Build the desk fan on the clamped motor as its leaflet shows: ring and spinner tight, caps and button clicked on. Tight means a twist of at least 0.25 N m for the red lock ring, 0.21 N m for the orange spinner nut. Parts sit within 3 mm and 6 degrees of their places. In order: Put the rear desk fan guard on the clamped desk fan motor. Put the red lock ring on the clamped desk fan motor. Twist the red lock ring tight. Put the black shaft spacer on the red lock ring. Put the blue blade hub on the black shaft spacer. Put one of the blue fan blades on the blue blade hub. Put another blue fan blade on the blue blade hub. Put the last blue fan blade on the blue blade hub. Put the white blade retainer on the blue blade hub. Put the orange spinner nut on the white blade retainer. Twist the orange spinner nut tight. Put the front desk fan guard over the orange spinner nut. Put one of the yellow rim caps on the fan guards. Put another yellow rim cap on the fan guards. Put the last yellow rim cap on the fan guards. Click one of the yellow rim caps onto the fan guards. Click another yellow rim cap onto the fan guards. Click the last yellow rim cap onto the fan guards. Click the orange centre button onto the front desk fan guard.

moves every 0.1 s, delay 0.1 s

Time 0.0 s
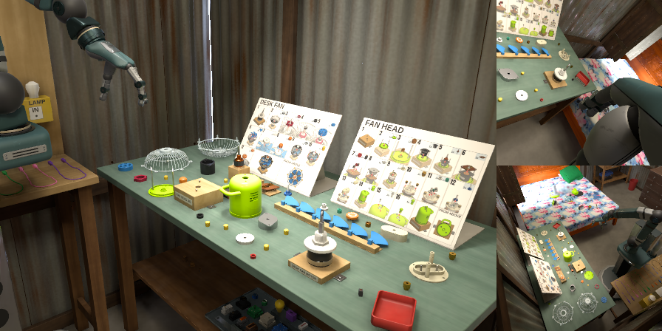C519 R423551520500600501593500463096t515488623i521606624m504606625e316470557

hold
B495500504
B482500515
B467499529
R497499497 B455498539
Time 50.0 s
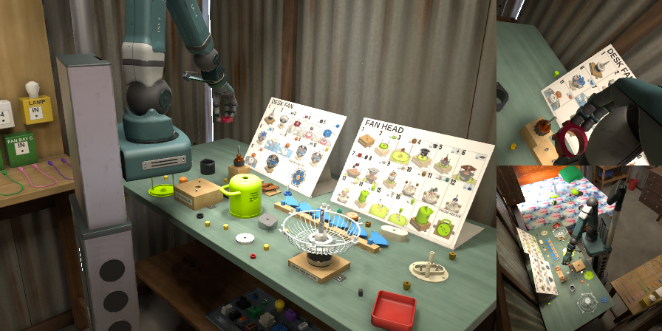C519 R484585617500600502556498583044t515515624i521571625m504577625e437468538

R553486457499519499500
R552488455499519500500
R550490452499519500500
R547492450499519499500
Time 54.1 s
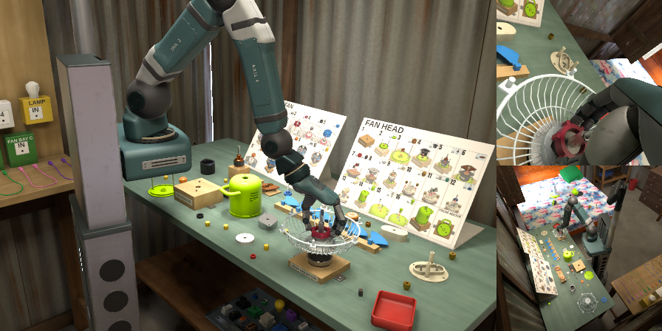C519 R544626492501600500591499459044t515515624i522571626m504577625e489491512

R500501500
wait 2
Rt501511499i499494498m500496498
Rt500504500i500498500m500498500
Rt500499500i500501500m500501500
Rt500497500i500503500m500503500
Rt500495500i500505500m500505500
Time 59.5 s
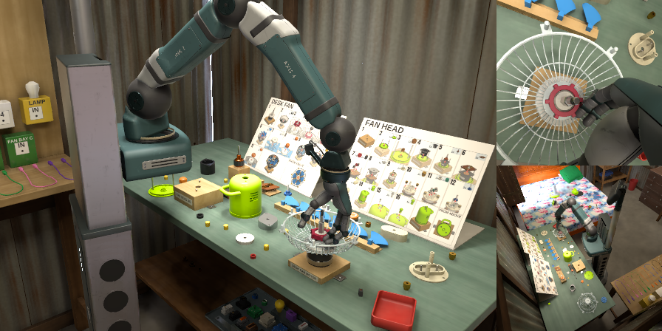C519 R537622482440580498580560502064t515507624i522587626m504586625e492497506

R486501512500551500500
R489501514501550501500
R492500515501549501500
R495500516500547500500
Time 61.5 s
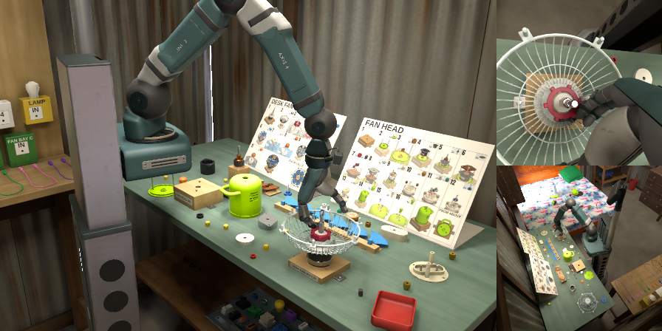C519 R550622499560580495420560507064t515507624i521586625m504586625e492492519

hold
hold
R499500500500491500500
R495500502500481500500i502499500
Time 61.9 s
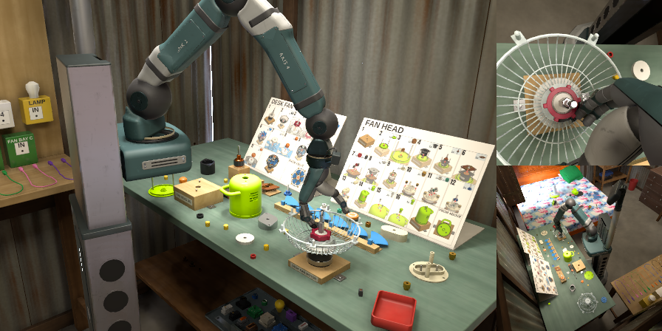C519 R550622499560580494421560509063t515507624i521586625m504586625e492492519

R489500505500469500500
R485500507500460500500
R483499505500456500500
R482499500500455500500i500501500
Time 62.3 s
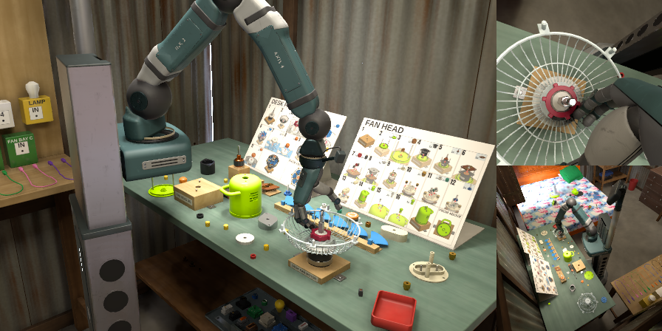C519 R545622503556580523426560469063t515507624i522585625m504586625e488489518

R483500496500455500500i499501500
R484500493500456500500
R486500490500456500500i499501500
R488500488500456500500
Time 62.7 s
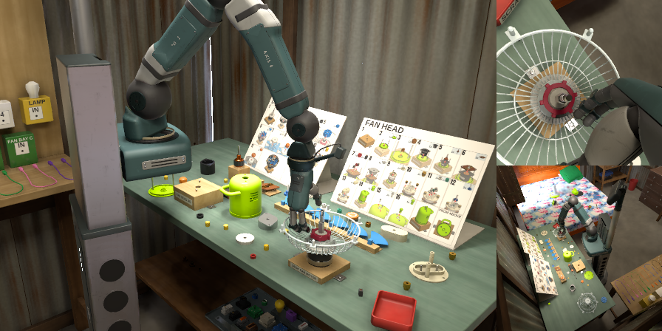C519 R537622502529580553462560430063t515507624i522586625m504586625e486488514

R490500486500456500500
R493500484500455500500
R496500483500455500500
R498500483500454500500
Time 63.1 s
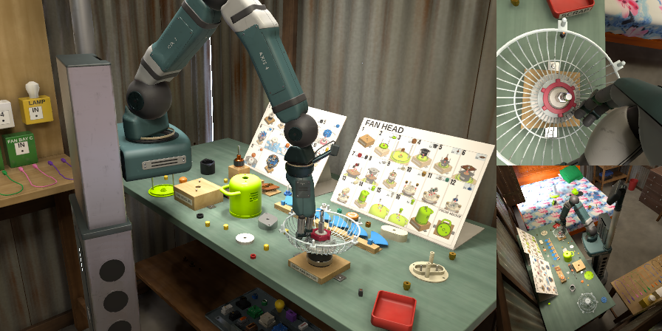C519 R532622496490580559514560421063t515507624i521586625m504586625e485490509

R501500482500453500500
R505500482500452500500
R508500483500450500500
R511500484500450500500
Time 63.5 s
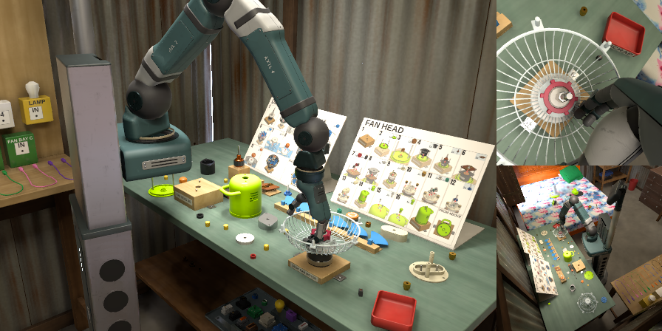C519 R531622487453580538562560450063t515507624i521586625m504586625e488494506

R514500487500449500500
R518500490500447500500
R520500494500446500500
R520500497500446500500
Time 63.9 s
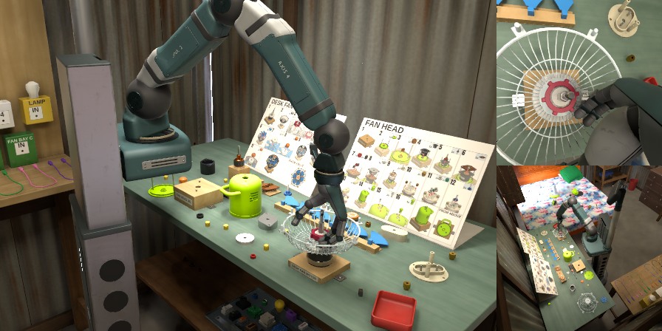C519 R538622480440580494579560509063t515507624i521586625m504586625e493499506

R521500501500445500500
R520500506500445500500
R519500511500444499500
R516500514500444499500
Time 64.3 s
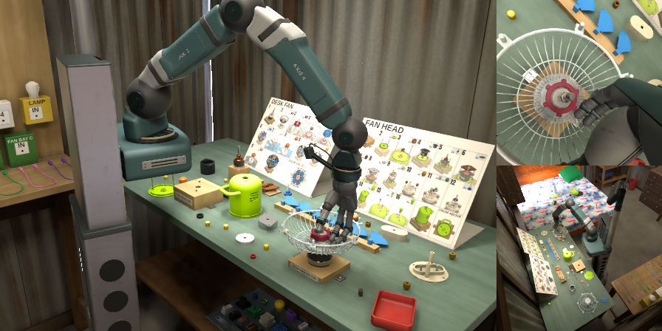C519 R547622480464580451547560565063t515507624i521586625m504586625e497501510

R513500516500444500500
R509500519500445500500
R505500520500446500500
R501499519500450500500
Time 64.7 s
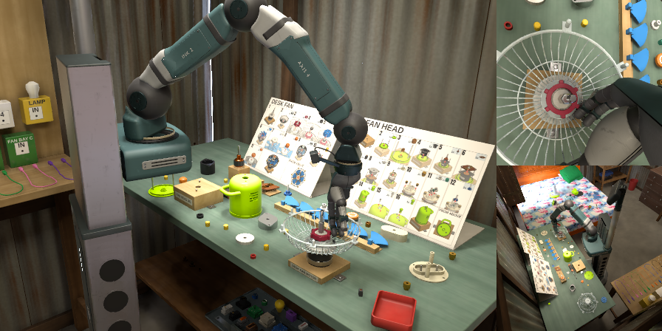C519 R555622487513580441483560578063t515507624i521586625m504586625e498499516

R498500513500463500500
R496500505500479500500
R496501500500491500500
R497501498
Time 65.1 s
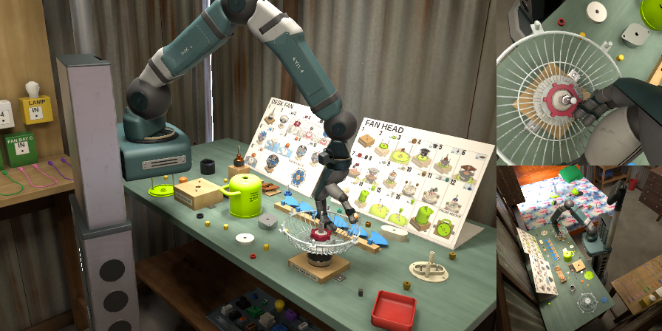C519 R555622492539580454449560561063t515507624i521586625m504586625e496496518

hold
hold
R499500497500505500500
R499500495500511500500
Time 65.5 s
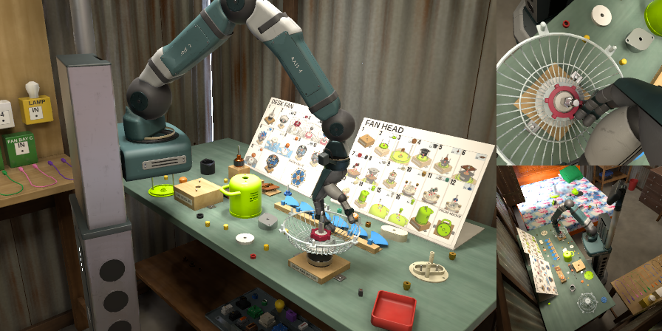C519 R554622492539580453449560562063t515507624i520586625m504586625e496496517

R499500491500524500500i502501500
R499500487500537500500
R497501484500546500500
R494501482500551500500
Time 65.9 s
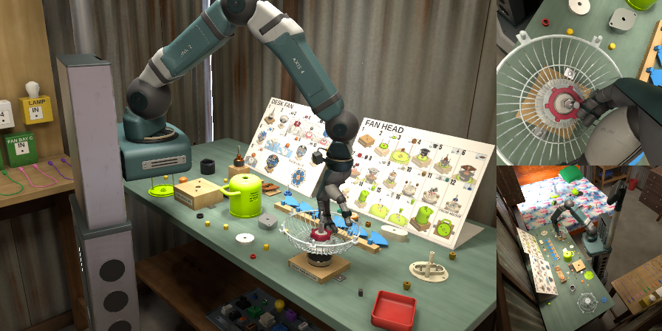C519 R553622487516580442479560577065t515507624i521588625m504586625e497498515

R490501483500554500500i501497500
R487501485500555500500i501497501
R484501488500554500500i502496501
R482501491500554501500
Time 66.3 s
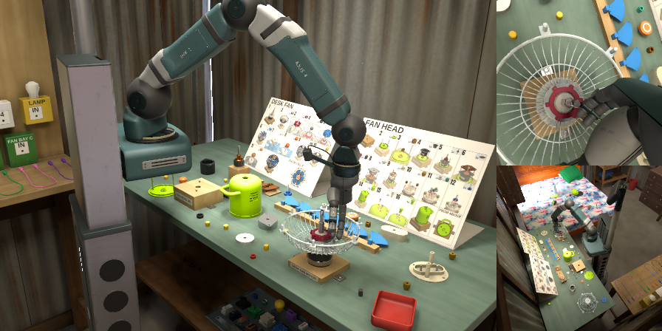C519 R547622481470580448541560569065t515507624i521589625m504586625e496500510

R481501495500554501500i501496500
R480501499500554500500i501495500
R481501503500553500500
R482500506500553501500
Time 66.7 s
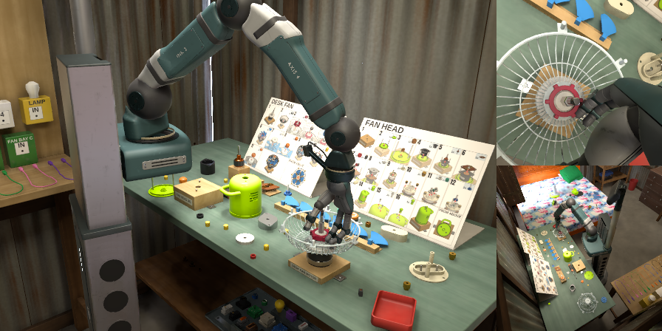C519 R539622481442580486578560518064t515507624i522587625m504586625e493497507

R484500509501552501500
R486501512500551500500i500496500
R489500514500550500500
R492500515500549500500
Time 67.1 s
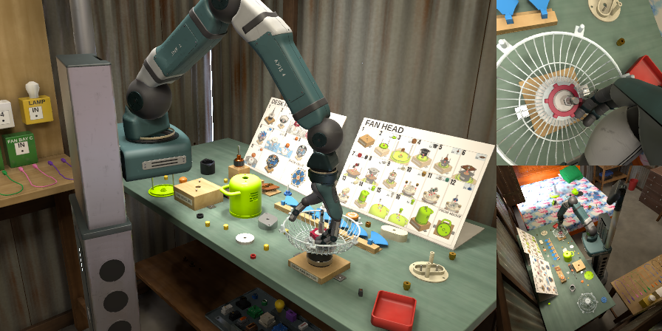C519 R533622487449580531569560459063t515507624i522586625m504586625e489493507

R496500515500548501500
R499500516500546501500i499497500
R501500516500545500500
R503500515500545500500
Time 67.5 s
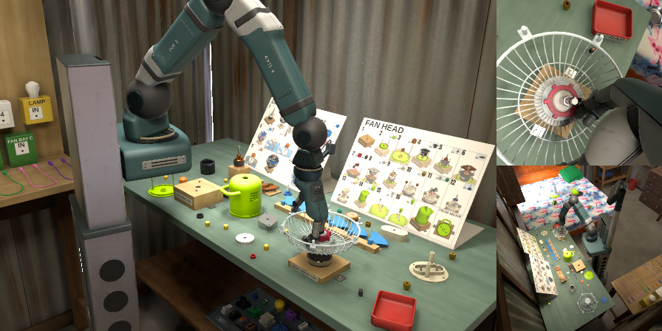C519 R533622495481580557524560424063t515507624i521585625m504586625e486490510

R506500514500545500500
R509500512500544500500
R511500510500543500500i500498500
R512500509500543500500
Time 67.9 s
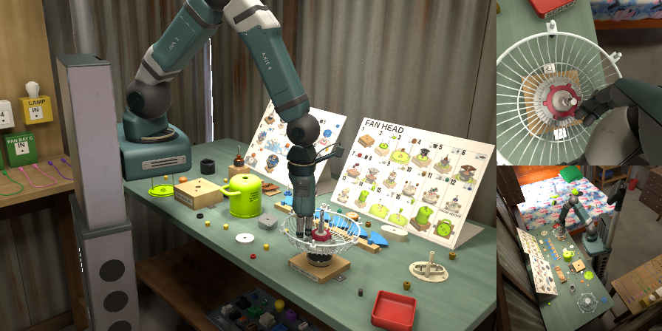C519 R537622500521580556472560425063t515507624i521585625m504586625e486489514

R513500507500544500500
R515500504500544500500i501499500
R516500502500544500500
R516500500500543500500
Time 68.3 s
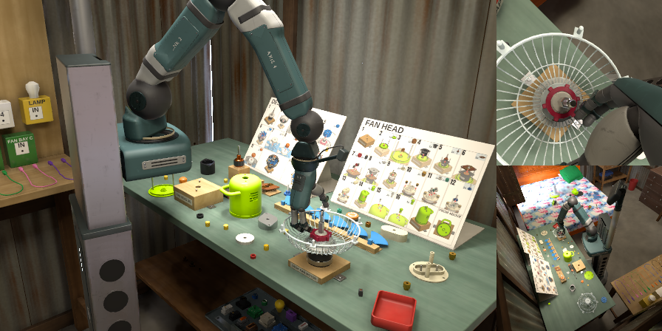C519 R544622502551580531431560459063t515507624i521586625m504586625e489490518

R514501497500540500500
R513500495500536500500
R510500495500526499500i501499500
R506500496500514499500
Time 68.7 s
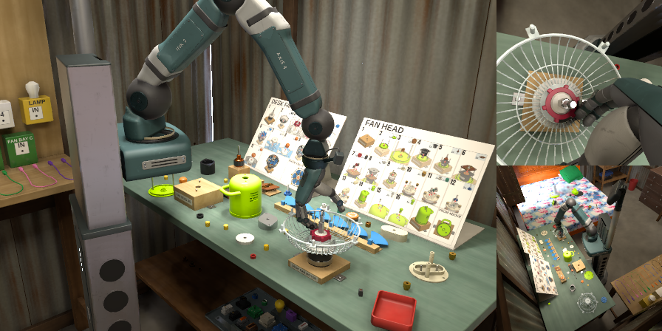C519 R550622500560580498420560503063t515507624i520586625m504586625e492492519

R503500498500506500500
R501500498
Ri502499501
hold
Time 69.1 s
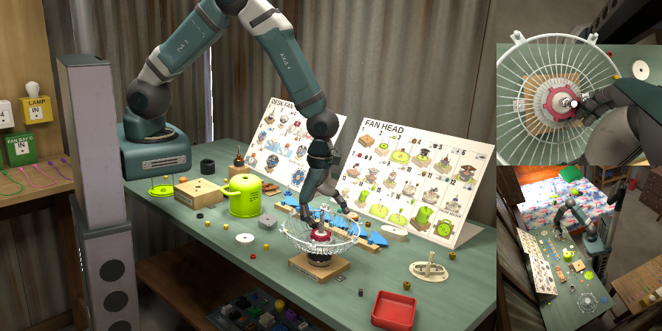C519 R550622499559580492420560510063t515507624i521586625m504586625e492492519

R500500499500498499500
R498500500500491499500
R495500503500482500500
R490500506500470500500
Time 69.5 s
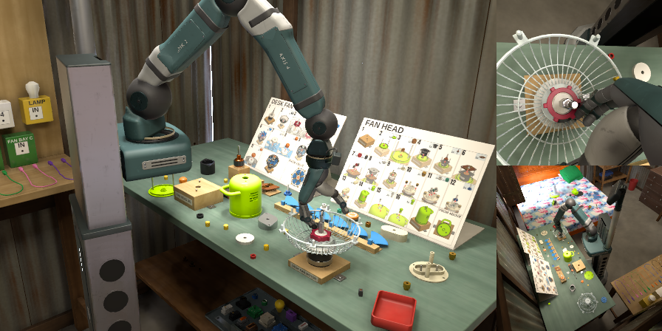C519 R550622500560580498420560503063t515507624i522586626m504586625e491491519

R485500507500460500500i500500499
R482499504500456500500
R482499500500455500500
R483500497500455500500i499501500
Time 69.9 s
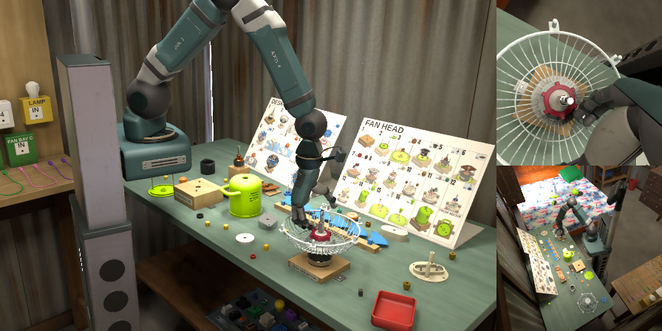C519 R543622503551580532432560458063t515507624i522585625m504586625e488489517

R484500493500456500500i499501500
R487500490500456500500
R488500488500456500500
R490500486500456500500
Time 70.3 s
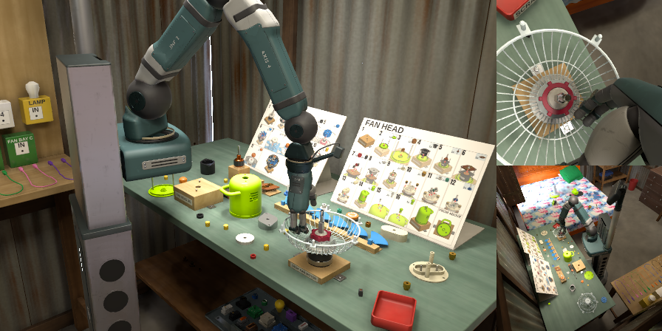C519 R535622501520580557473560425063t515507624i521586625m504586625e485488513

R493500485500455500500
R496500484500455500500
R498500482500455500500
R501500482500453500500
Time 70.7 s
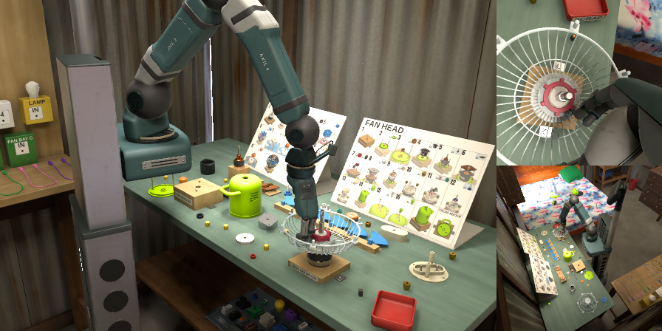C519 R531622494480580557526560425063t515507624i521586625m504586625e486491508

R504500482500452500500
R508500483500451500500
R511500484500450500500
R514500487500449500500
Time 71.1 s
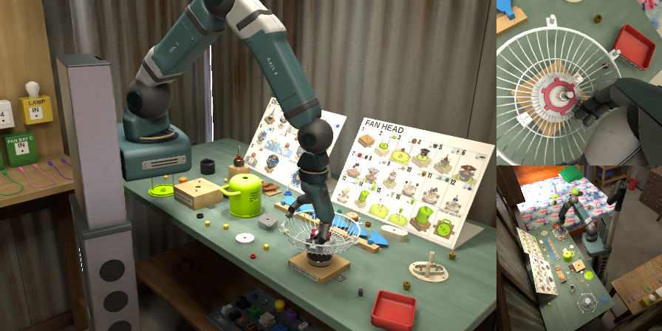C519 R532622485447580529570560462063t515507624i521586625m504586625e489495505

R517500490500448500500
R520500493500447500500
R521500497500446500500
R521500501500445500500
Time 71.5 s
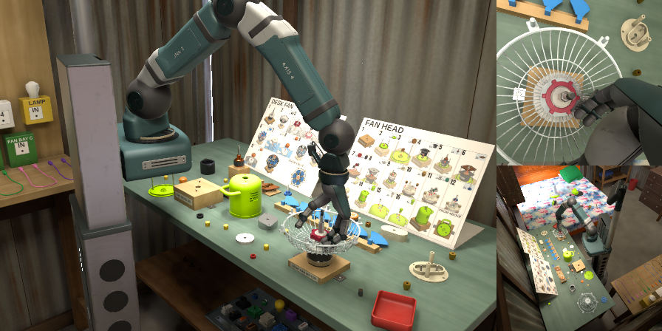C519 R540622479442580483576560523063t515507624i521586625m504586625e495500506

R520500505500444500500
R519499510500444499500
R516500514500445500500
R513500517500444500500
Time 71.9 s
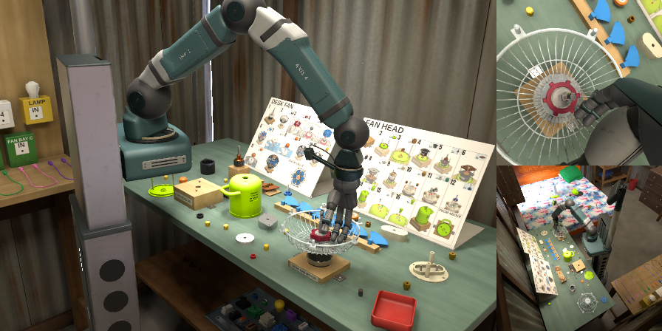C519 R550622481475580445534560572063t515507624i521586625m504586625e498501511

R510500519500445500500
R505500520500446500500
R501500519500450500500
R498500512500463500500
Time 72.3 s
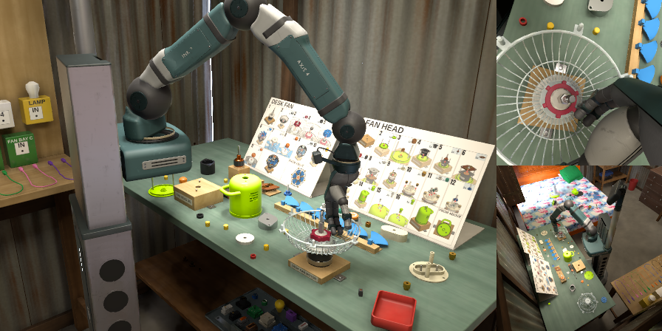C519 R555622489523580444469560574063t515507624i521586625m504586625e497498517

R496500505500479500500
R496501500500491500500
R497500499
R498500498
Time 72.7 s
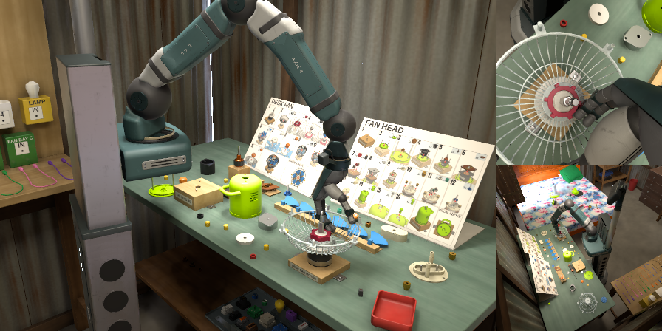C519 R554622492538580453450560562063t515507624i520586625m504586625e496496518

hold
Ri502501500
hold
R499501499500501500500
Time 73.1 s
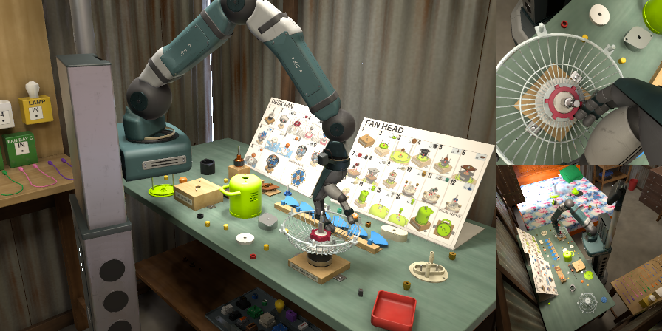C519 R554622491538580453450560562063t515507624i520586625m504586625e496496517

R499501498500504500500i502501500
R500501496500510500500
R500501491500523500500i503501500
R499501487500536500500i502501501
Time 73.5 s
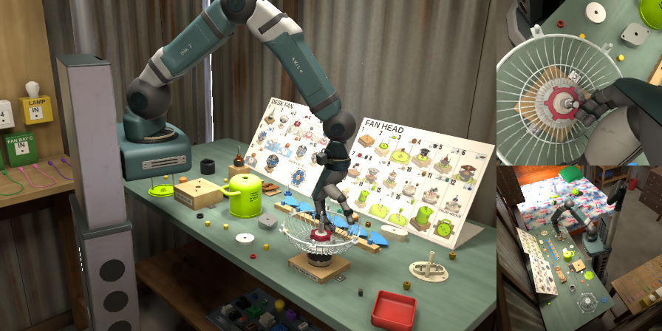C519 R554622490532580449458560568064t515507624i521587625m504586625e496497517

R497501484500546500500
R494501483500551500500
R490501483500553500500i501498500
R487501485500554500500
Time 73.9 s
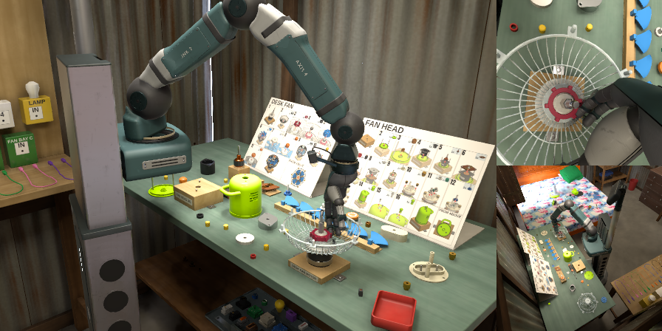C519 R551622484492580440511560579065t515507624i522589626m504586625e497500512

R484501489500554500500i501497500
R482501492500554500500i501497500
R481501495500554500500i501496500
R481501499500554500500
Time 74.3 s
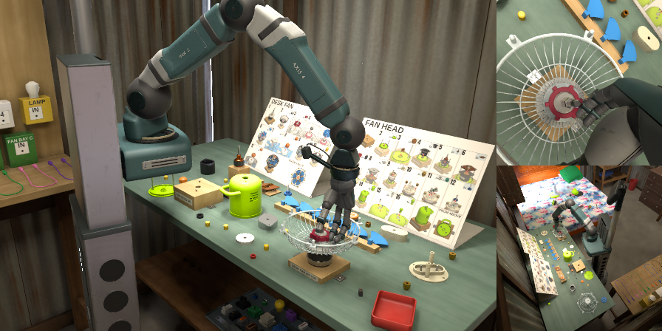C519 R543622481451580465565560546065t515507624i522588625m504586625e495499508

R481501503500553501500i500496500
R482501506500552501500i500496500
R484501509500552500500
R486500512500551500500i500496500
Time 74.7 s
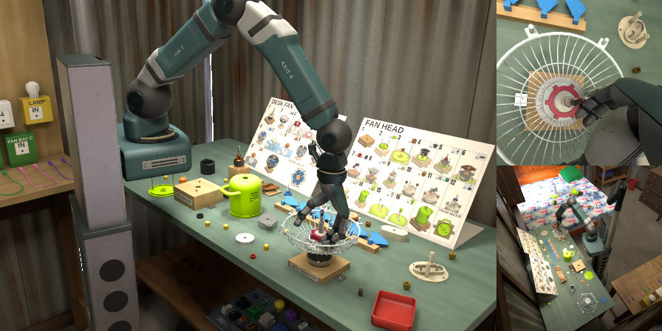C519 R535622484441580510579560487064t515507624i522587625m504586625e491496506

R489500514501550501500i500496500
R492500515501548501500
R496500515500547500500
R499500516500546500500
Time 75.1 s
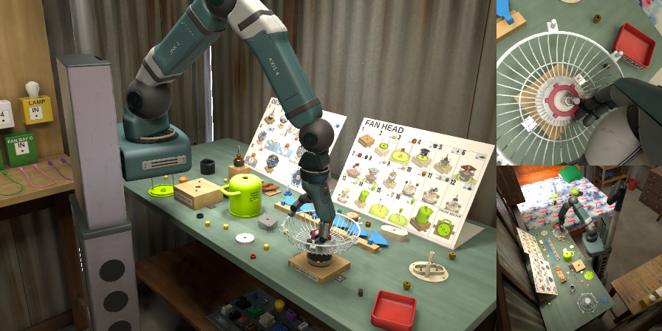C519 R532622491463580548548560437063t515507624i522586625m504586625e487492508

R501500515500545500500i499497500
R504500515500545500500
R506500514500544500500i499498500
R508500512500543500500
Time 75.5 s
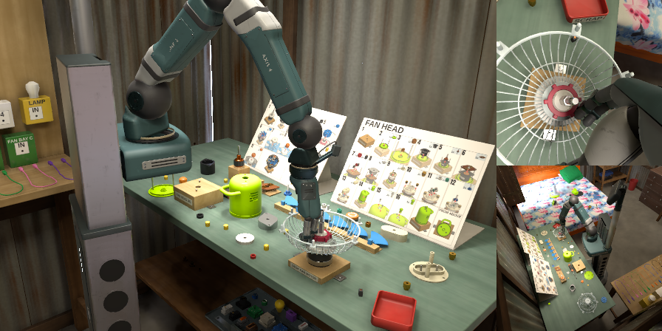C519 R535622498502580560497560420063t515507624i521585625m504586625e486489512

R510500510500543500500
R512500509500544500500
R514500507500544500500
R515500505500543500500i501499501
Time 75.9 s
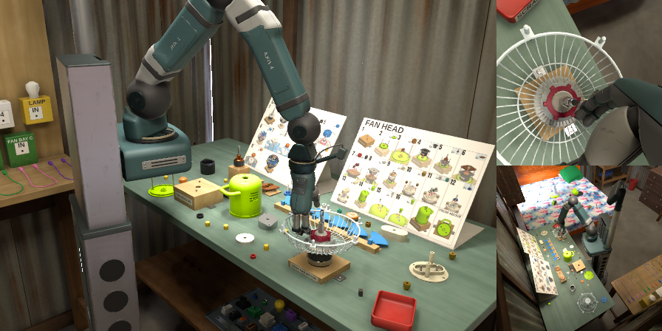C519 R540622502539580546449560439063t515507624i520585625m504586625e488489516

R515500502500543500500
R515500499500543500500
R514501497500541500500
R513501496500537500500i501499500
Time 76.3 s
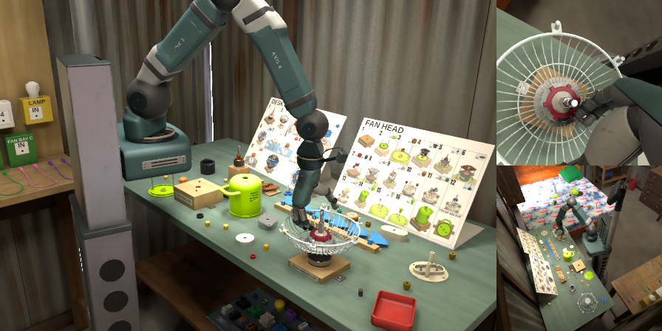C519 R547622501559580513422560482063t515507624i521586626m504586625e491491519

R509500496500525500500
R505500497500514500500
R502500498500506499500i501499499
hold
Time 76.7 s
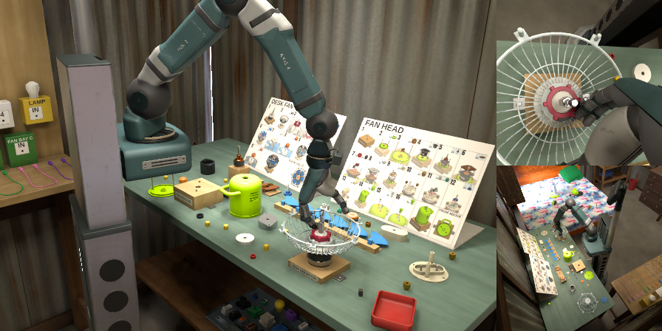C519 R551622499559580493420560509063t515507624i521586626m504586625e492492519

R500500499500500500500
Ri501499500
hold
R500500499500498500500
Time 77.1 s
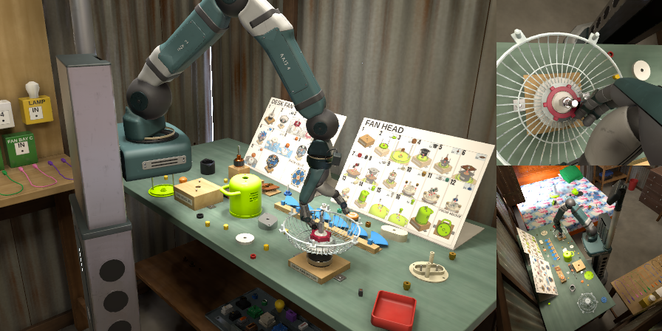C519 R551622499560580493421560510063t515507624i521586625m504586625e492492519

R498500500500492500500
R495500502500483500500
R489500506500470500500
R484500508500460500500i500500501
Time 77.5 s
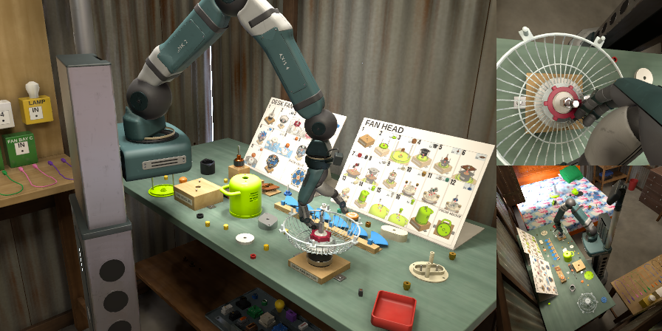C519 R549622500560580504420560495063t515507624i522585625m504586625e491491519

R482499505500456500500
R482499501500455500500i500501500
R483500497500455500500
R485500493500456500500
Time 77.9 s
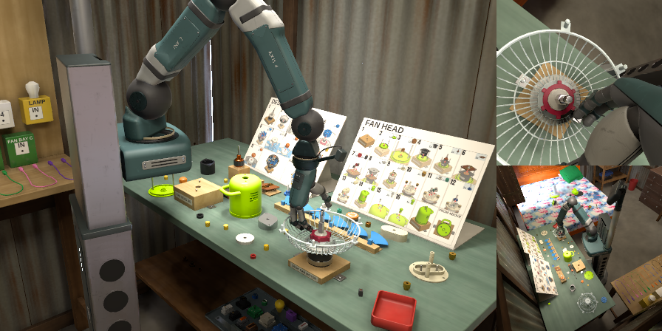C519 R541622504545580540440560447063t515507624i522585626m504586625e487488516

R487500490500456500500i499501500
R488500488500456500500
R490500486500456500500
R493500484500456500500
